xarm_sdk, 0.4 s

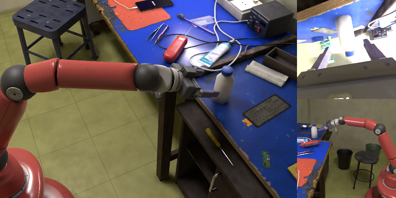R 158 -730 836, 31 -85 -42, 94 34 0, 88. Camera -529 -530 1524, 67 -2 -74, -3 -100 0
arm.set_servo_cartesian([158.3, -730.4, 836.2, 179.9, 65.2, 110.0])
arm.set_gripper_position(677)

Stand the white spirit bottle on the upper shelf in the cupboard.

arm.set_servo_cartesian([175.9, -779.7, 816.1, 180.1, 65.3, 110.2])
arm.set_gripper_position(600)
